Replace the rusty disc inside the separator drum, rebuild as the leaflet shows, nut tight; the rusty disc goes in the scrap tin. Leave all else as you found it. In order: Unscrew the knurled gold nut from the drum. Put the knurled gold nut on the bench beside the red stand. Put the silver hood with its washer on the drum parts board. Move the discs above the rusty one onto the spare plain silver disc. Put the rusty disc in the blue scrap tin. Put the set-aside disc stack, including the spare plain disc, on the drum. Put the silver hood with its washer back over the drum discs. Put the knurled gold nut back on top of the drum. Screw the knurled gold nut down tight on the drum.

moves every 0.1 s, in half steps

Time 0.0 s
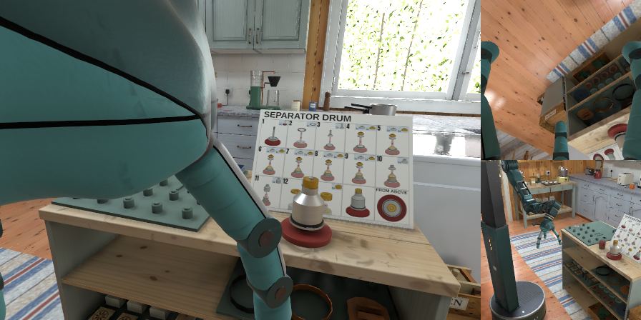C516 R483531263500600500497500600148t500416653i573542653m427542653e418486280

hold
R505500505502502498500t500506500i495497500m505497500
R513500512502506491500t500512500i490494500m510494500
R526500527504512483500i490494500m510494500
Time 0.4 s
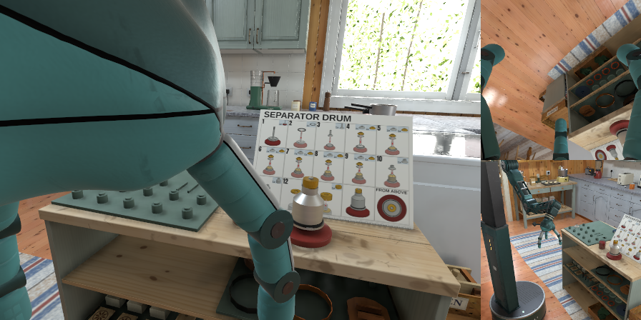C516 R485531264504600501500499600135t500424653i566538653m434538653e418486281

R542502544508520472500t500509500i491495500m509495500
R561498565513530458500t500506500i491495500m509495500
R575494582522540448500t500505500i491495500m509495500
R580486595528552441500t500505500i491495500m509495500
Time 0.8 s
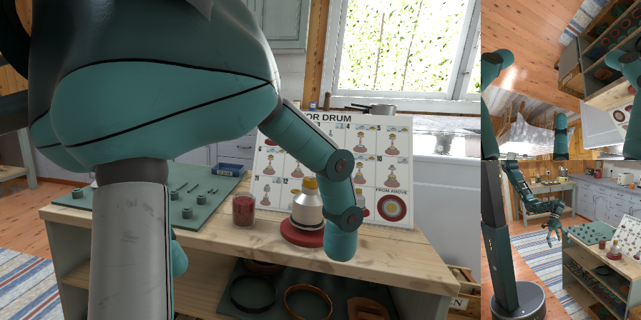C516 R499530279535593507521485597113t500433653i555532653m445532653e418486285

R581476601535560437500t500507500i491495500m509495500
R574468605543566435500t500508500i490495500m509495500
R565462601550570438500t500508500i490494500m510494500
R545462595556576445500t500508500i490494500m510494500
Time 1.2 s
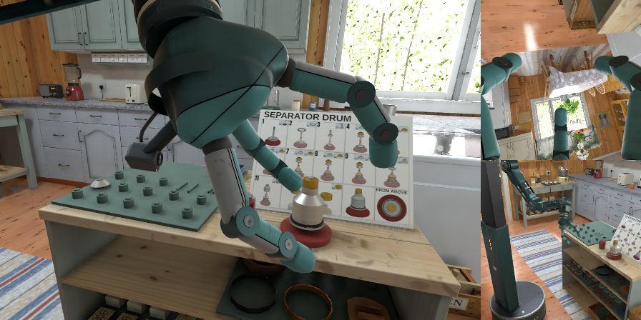C516 R515523300575566505546443568090t500442653i544525653m456526653e417486292

R529464588561580450500t500508500i490494500m510494500
R509472580562580458500t500508500i490494500m510494500
R491482573566582465500t500508500i489494500m511494500
R472496569568582475500t500511500i490494500m510494500
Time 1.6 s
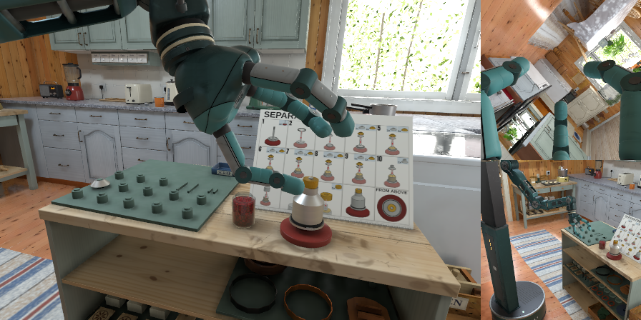C516 R517517316587545481547412506066t500451653i532519653m467519653e415485301

R455508567570584483500t500512500i495497500m505497500
R437522569570584491500t500512500i496498500m504498500
R421532572569584497500t500503499i497498499m503498499
R410540577567582506500t500508497i487493495m513492495
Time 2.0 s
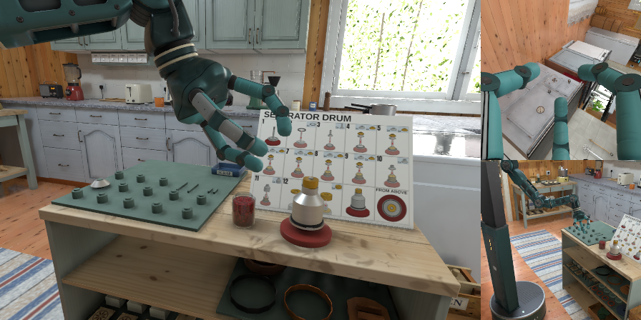C516 R503522330571556457525423441050t500463652i527516652m473516652e411485309

R403544580562578513500t500504500i499500500m501500500
R399544583557572518500
R399540583552566522500t500502501
R400536585548562524500
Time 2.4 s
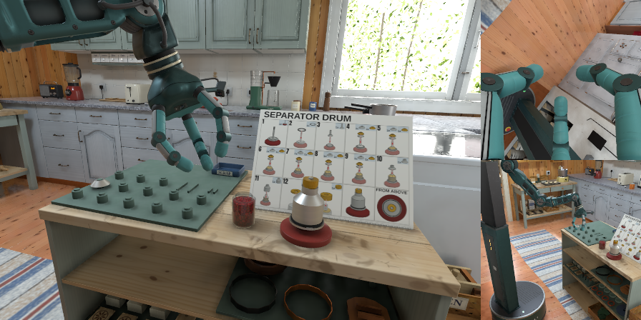C516 R481532347539581456494454411045t500468652i526515653m474515653e408485315

R400530587544560525500
R400526585539556528500
R402520585537552529500
R412514576531544528500
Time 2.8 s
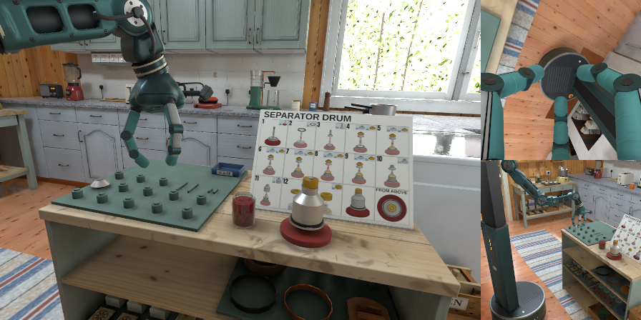C516 R460537366507596472465476409046t500468652i527515653m473515653e404485319

R428508565526536525500
R449502546518526519500
R468500530511518512500
R483500516506510507500
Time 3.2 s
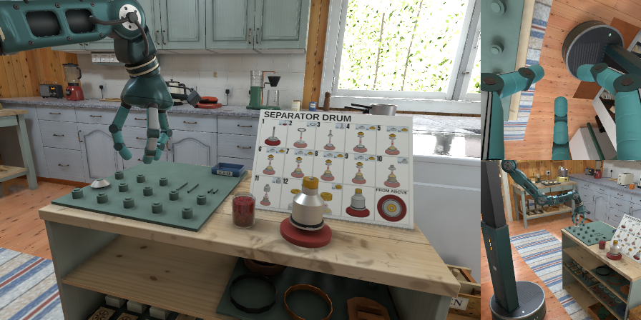C516 R450538375491598482453480414046t500468652i527515653m473515653e402485321

hold
R498500500
hold
hold
B500500497
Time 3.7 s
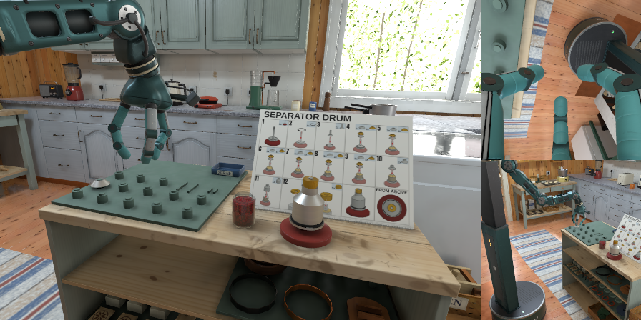C516 R449538375490598483452481414046t500468652i527515653m473515653e402485321

B500500491
B500500481
B500500471
R503500497 B500500461
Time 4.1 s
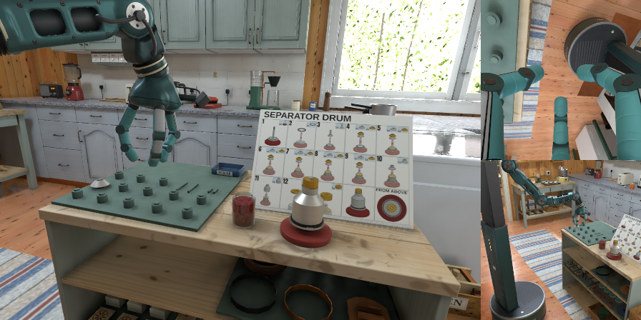C516 R456538370490598484447481417046t500468652i527515653m473515653e405485320

B500500452
B500500444
B500500437
B500500431
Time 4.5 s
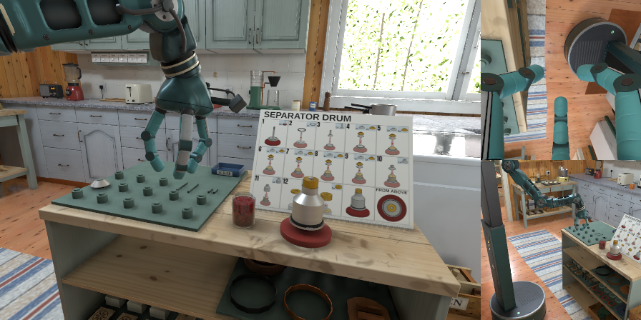C516 R471538356487598485436481425046t500468652i527515653m473515653e413485313

B500500426
R502500498 B500500421
B500500417
B500500415
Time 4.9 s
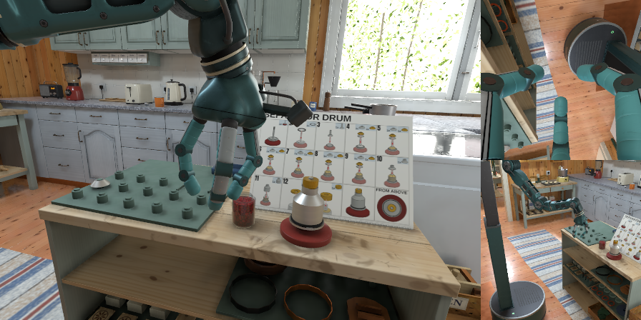C516 R492538326484598489420481444046t500468652i527515653m473515653e424485300

B500500414
B500500415
B500500416
B500500417
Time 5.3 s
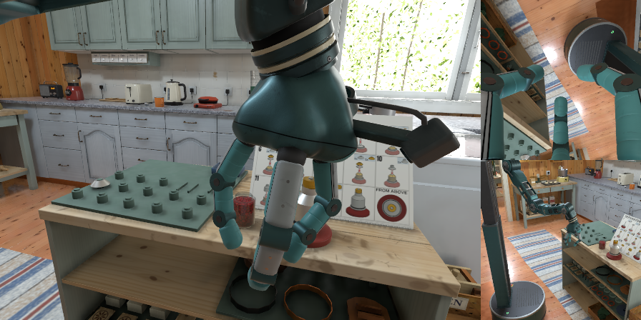C516 R504538293482598493408481465046t500468652i527515653m473515653e432485285

B500500421
B500500425
B500500432
B500500439
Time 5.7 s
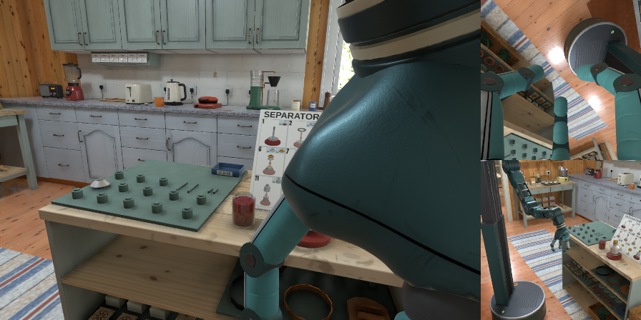C516 R507538263481598497403481485046t500468652i527515653m473515653e436485270

B500500445
R501500504 B500500453
B500500463
B500500472
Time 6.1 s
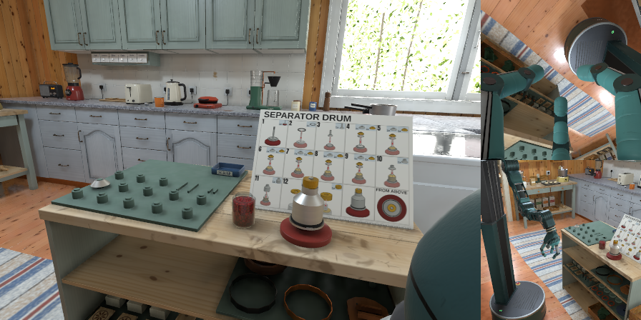C516 R507538245481598500402481497046t500468652i527515653m473515653e436484260

R498498502 B500500481
hold
B504500503
R500500502 B512500517
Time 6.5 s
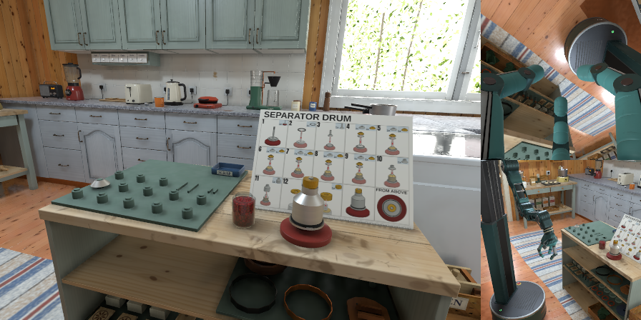C516 R506538242481598500402481499046t500468652i527515653m473515653e436485258

B524501531
R506504507 B534501545
R508504510 B544502555
B551503565
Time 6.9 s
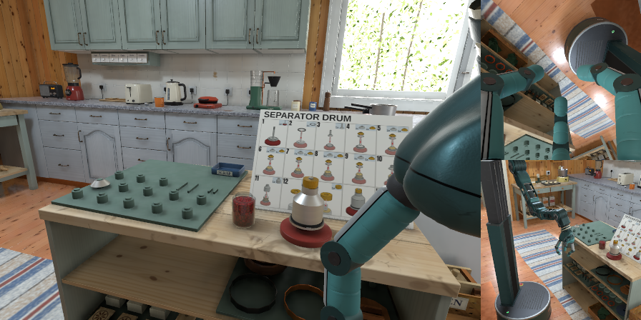C516 R520538272481598498403481486046t500468652i527515653m473515653e447485273

B556504573
B560504576
B562504577
B562504577
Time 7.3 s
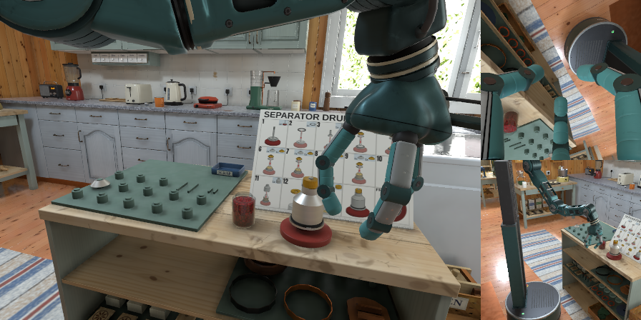C516 R534538321482598493408481465046t500468652i527515653m473515653e462485306

B558504576
B555504570
B548503561
B540502549
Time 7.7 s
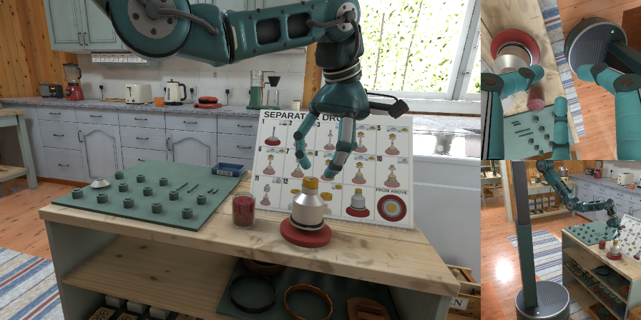C516 R537538366483598489417480448046t500468652i527515653m473515653e469485338

B530502538
B521501524
R492500500 B510501510
R484498503
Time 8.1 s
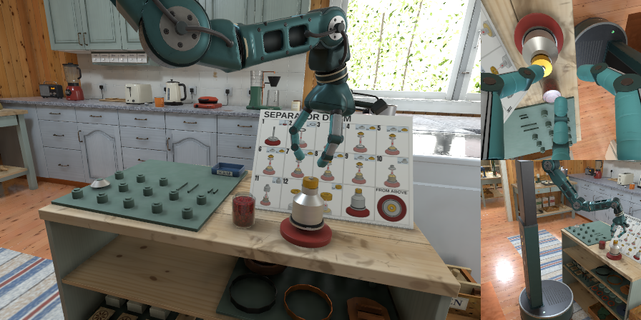C516 R538539379483598489420480443046t500468652i527515653m473515653e468486351

hold
hold
hold
hold
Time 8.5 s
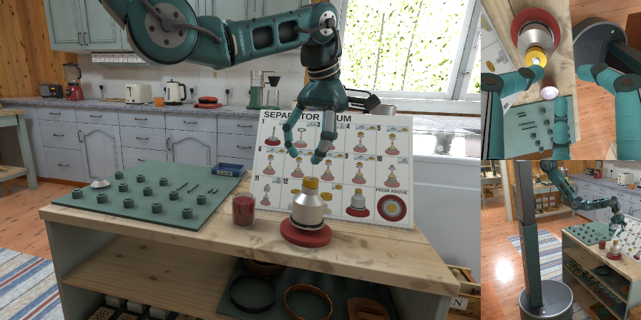C516 R535537378485598489420481443046t500468652i527515653m473515653e468486351

hold
hold
R501504506
hold
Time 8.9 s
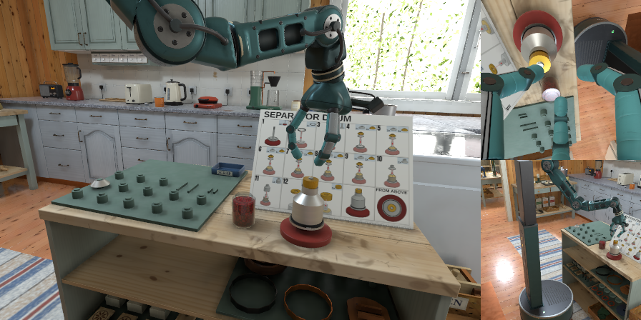C516 R537538379484598489420481443046t500468652i527515653m473515653e468486351

hold
R489494498 B500500500
Re520494498
Re520504500
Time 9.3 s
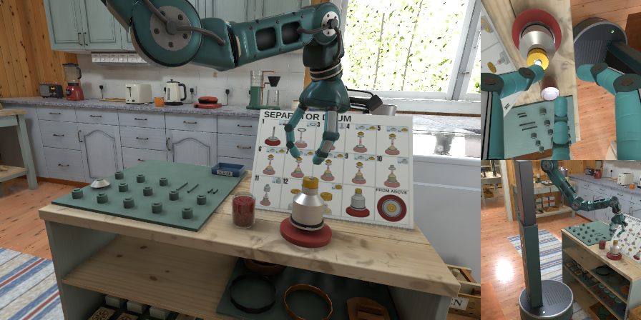C516 R536537379484598489420481443046t500468652i527515653m473515653e468487351

Re522510499
R501504504e522508499
hold
R494500501
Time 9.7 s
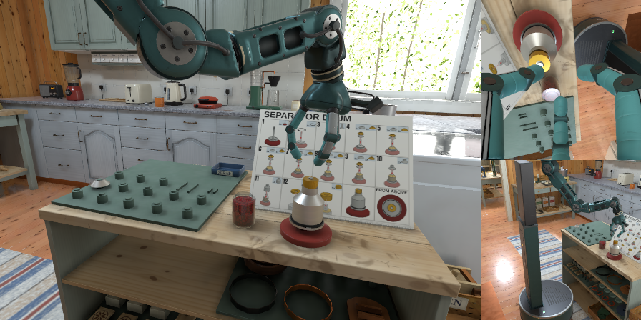C516 R537538379484598489420481443046t500468652i527515653m473515653e468491351

hold
hold
hold
hold
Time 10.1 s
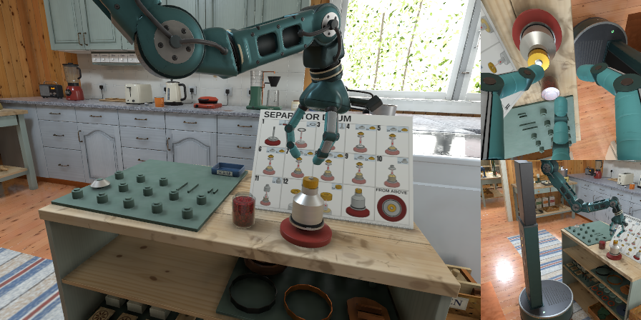C516 R536538379484598489420481443046t500468652i527515653m473515653e468490351

R504502511498500502500
R509502523497500505500
R513504530495502505500
R511512530495504505500
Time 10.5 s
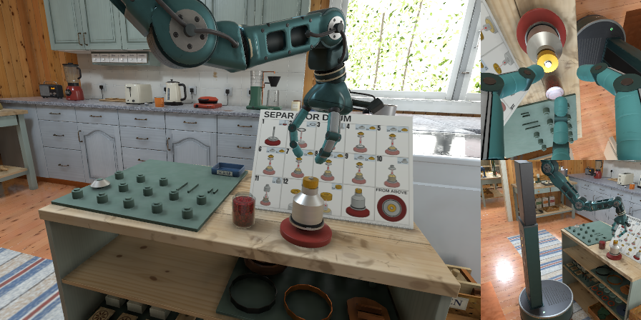C516 R539538383481597487420477444046t500468652i527515653m473515653e472486354

R507530521
R500548510500502500500
R496556501500504498500
R494554499
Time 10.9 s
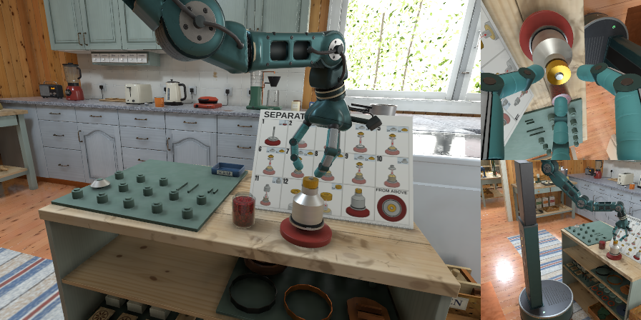C516 R540547385479597486419475446046t500468652i527515653m473515653e474483357

R492542500502502500500
R492528500502502500500
R494514499
hold
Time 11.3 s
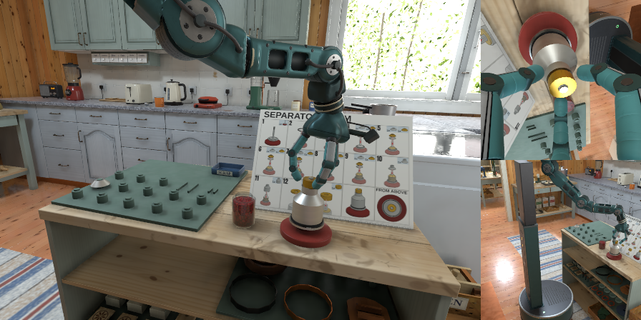C516 R539553385479597487419476447046t500468652i527515653m473515653e475483357

hold
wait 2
R492500500
hold
hold
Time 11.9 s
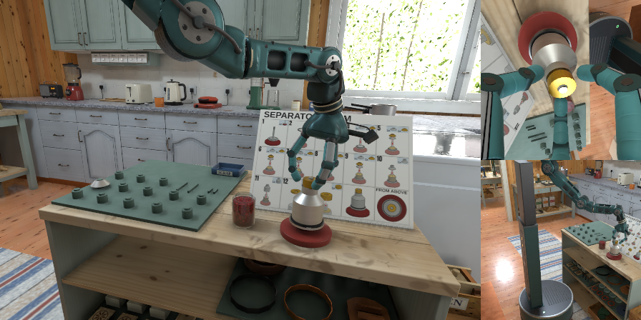C516 R539554385479597487419476447046t500468652i527515653m473515653e474483357

hold
Rt500505500i495497500m505497500
Rt500511500m509495500
Rm505497500
Rt500504500i495497499m505497499
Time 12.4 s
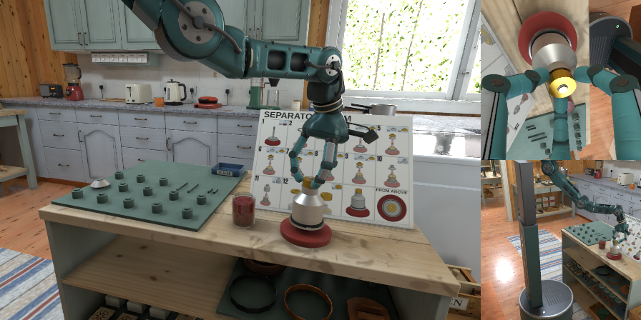C516 R539553385479597487419476447032t500477652i522513653m479512653e474483357

Ri498499499
Rt500508497i488493495m513492494
Rt500517492i480488489m522487488
Rt500521490i475486485m527485484
Rt500519490
hold
Rt500519490i474485484m527485483
Rt500518491i475486485m525485484
Ri476486485
Rt500521489i473484482m528484481
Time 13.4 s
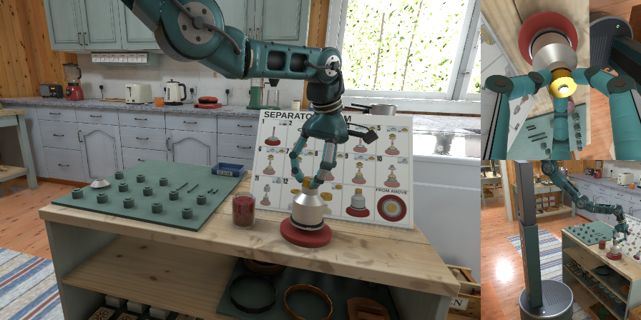C516 R539554385479597487419476447026t500479651i519511652m481511652e474483357

R494496499498474500500t500523487i470482479m531482478
R492496500498428500500t500526485i467481476m534480475
R492496500500392500500
R491496498500378500500
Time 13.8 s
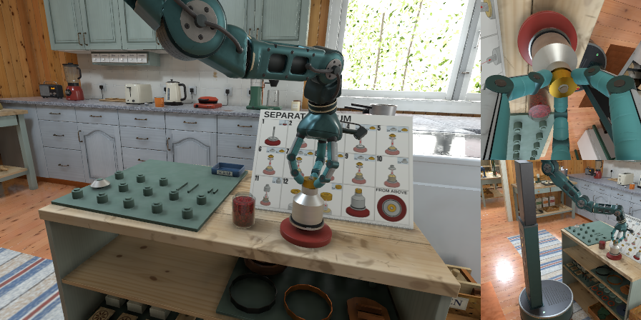C516 R539554385486597479447475419026t500480651i519511652m482511652e475483357

R491496498502376500500
R491496496502378500500
R491494496500378500500
R493494495500378500500
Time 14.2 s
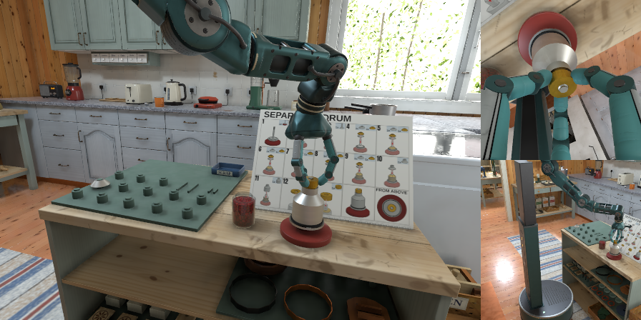C516 R538554385510597477538475411026t500480651i519511652m482511652e477481357

R493494495500378502500
R492494493500378502500
R492494493500378500500
R494494493500378500500
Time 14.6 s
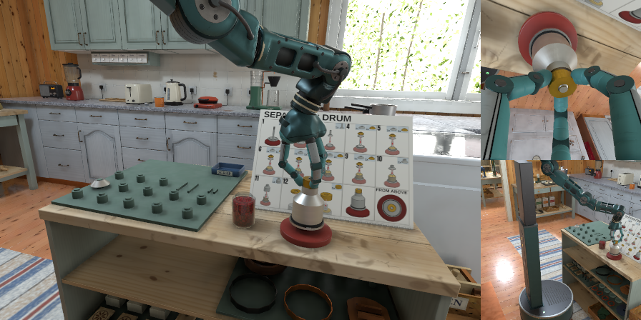C516 R538554385523597493593476470026t500480651i519511651m482510652e480476358

R494494493500378500500
R495492495500380500500
R495492495500378500500
R495494497500378500500
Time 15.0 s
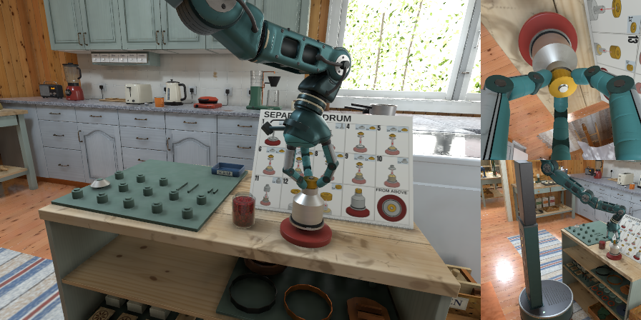C516 R538554384519597513583477550026t500480651i519511652m482510652e482473360

R495494497500378498500
R496494499502378498500
R498494498502378498500
R498494500500376498500
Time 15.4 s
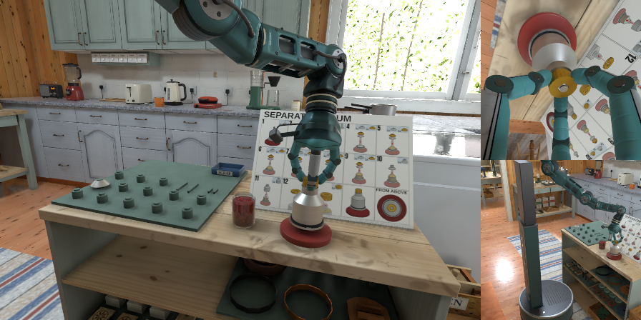C516 R539553384502597524517476596026t500480651i519511652m482510652e480475360

R497494503499376496500
R497494503502378498500
R497496503502378498500
R497496503502380498500
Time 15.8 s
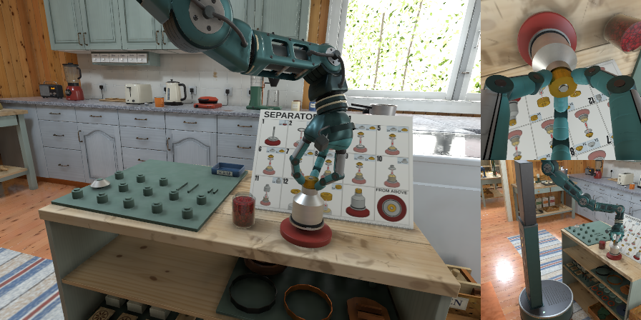C516 R539553384485597520446475581026t500480651i519511652m482510652e477479360

R495496503502378498500
R495496503502380500500
R493496504500380500500
R493496504500378500500
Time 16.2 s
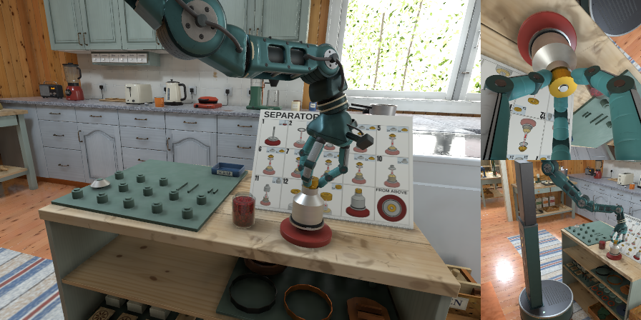C516 R539553385475597499403475501026t500480651i519511652m482510652e474482358

R493496504502404500500
R494496501502450500500
R494496499t500523487i469482478m531483478
Rt500524487i468481477m532482477
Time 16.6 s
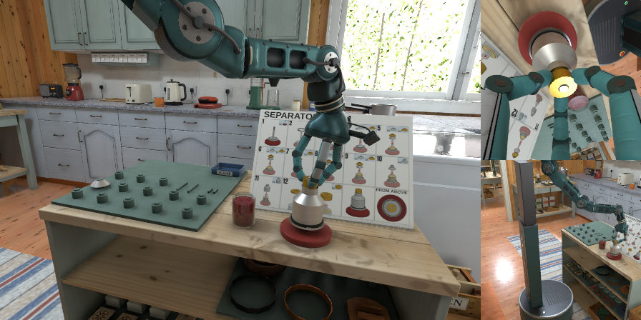C516 R539553385477597492408476469026t500480651i519511652m482510652e474483357

Rt500525485i467480475m533482475
Rt500513494i481489490m519490490
Rt500499500i499500500m501500500
Ri501500500m499500500
Rt500499500i501501500m499501500
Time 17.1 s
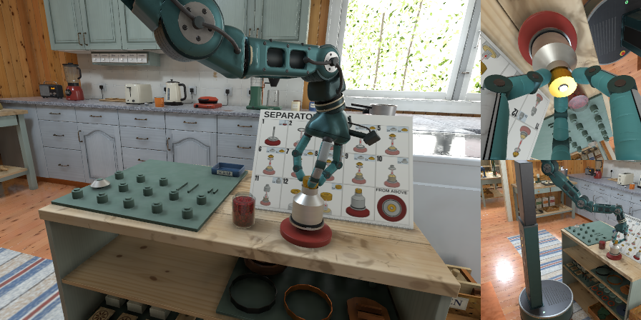C516 R539553385477597492408476470030t500478652i521512652m480511653e474483357

Rt500499499i501501499m499500499
Rt500498499i502501499m499501499
Rt500494500i504502499m495503499
Rt500494501i504502500m494503500
Rm496502501
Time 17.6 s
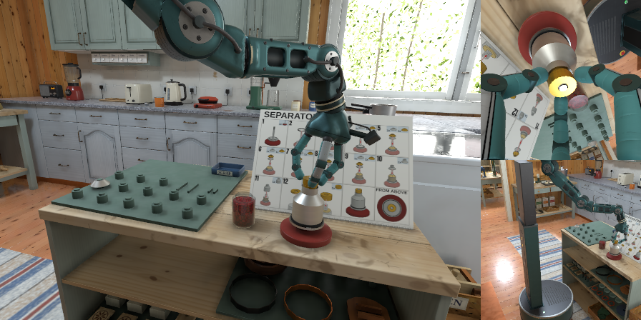C516 R539553385477597492408475470039t500473651i525514651m476514652e474483357

Rt500498501i501501501
hold
hold
R493498497500526500500
R493498495500570500500
